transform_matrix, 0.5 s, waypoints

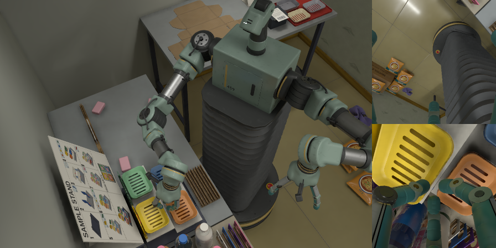R 588 -14 179, 22 -11 -97, -87 42 -24, 15, tips 0 -15 147, 13 8 147, -14 8 147. L 343 361 378, -1 0 -100, 72 -70 -1, 142, tips 0 82 147, 71 -41 147, -71 -41 147. Base. Camera 913 393 1419, -44 -37 -82, -60 80 -4
right matrix: -0.434 -0.875 0.216 0.588 -0.901 0.420 -0.108 -0.014 0.004 -0.242 -0.970 0.179; gripper: 0.015; thumb: 0.000 -0.015 0.147; index: 0.013 0.008 0.147; middle: -0.014 0.008 0.147
left matrix: 0.696 0.718 -0.005 0.343 0.718 -0.696 0.004 0.361 -0.001 -0.006 -1.000 0.378; gripper: 0.142; thumb: 0.000 0.082 0.147; index: 0.071 -0.041 0.147; middle: -0.071 -0.041 0.147
base: 0.000 0.000 0.000

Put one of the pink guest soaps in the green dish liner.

right matrix: -0.426 -0.881 0.207 0.587 -0.905 0.412 -0.107 -0.014 0.009 -0.233 -0.972 0.185; gripper: 0.014; middle: -0.013 0.007 0.146
left matrix: 0.696 0.718 -0.005 0.344 0.718 -0.696 0.005 0.361 0.001 -0.007 -1.000 0.378
